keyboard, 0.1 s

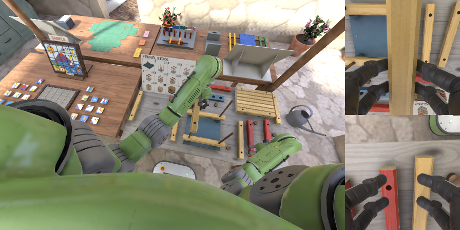R 513 813 134, -1 100 1, -98 -1 20, 41, tips 19 -29 146, 18 28 146, -18 28 146, -18 -28 146. L 134 588 359, 1 100 -1, -98 1 20, 27, tips 18 21 146, 18 -22 146, -18 -22 146, -18 21 146. Base. Camera 909, 0 90 44, 100 0 0

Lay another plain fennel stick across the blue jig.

L> f3 w1 x15
